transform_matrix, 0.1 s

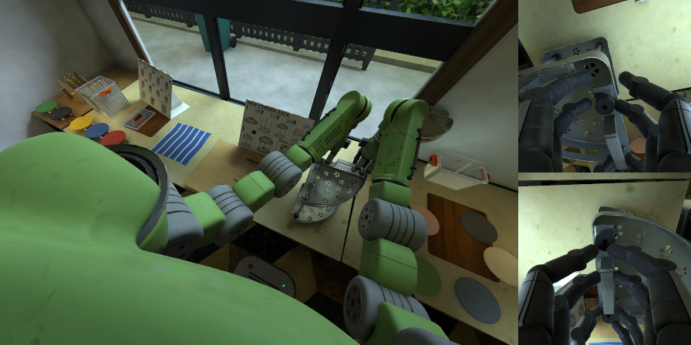R 615 -152 337, 0 0 -100, -100 -2 0, 8, tips 18 -14 144, 18 11 145, -18 17 146, -18 -12 146. L 612 -24 319, 0 0 -100, 97 -24 0, 30, tips 18 23 147, 18 -23 147, -18 -23 146, -18 20 145. Base. Camera 97 30 905, 47 24 -85, 45 -89 0
right matrix: 0.018 -1.000 -0.003 0.615 -1.000 -0.018 0.004 -0.152 -0.004 0.003 -1.000 0.337; gripper: 0.008; thumb: 0.018 -0.014 0.144; index: 0.018 0.011 0.145; middle: -0.018 0.017 0.146; ring: -0.018 -0.012 0.146
left matrix: 0.236 0.972 0.001 0.612 0.972 -0.236 0.002 -0.024 0.002 0.000 -1.000 0.319; gripper: 0.030; thumb: 0.018 0.023 0.147; index: 0.018 -0.023 0.147; middle: -0.018 -0.023 0.146; ring: -0.018 0.020 0.145
base: 0.000 0.000 0.000

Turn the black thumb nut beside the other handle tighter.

right matrix: 0.017 -1.000 -0.004 0.615 -1.000 -0.017 0.004 -0.152 -0.004 0.004 -1.000 0.337; gripper: 0.000; thumb: 0.018 0.002 0.137; index: 0.018 -0.010 0.133; middle: -0.018 -0.011 0.133; ring: -0.018 0.014 0.132
left matrix: 0.237 0.972 0.001 0.612 0.972 -0.237 0.001 -0.024 0.001 0.001 -1.000 0.319; thumb: 0.018 0.022 0.147; ring: -0.018 0.021 0.146
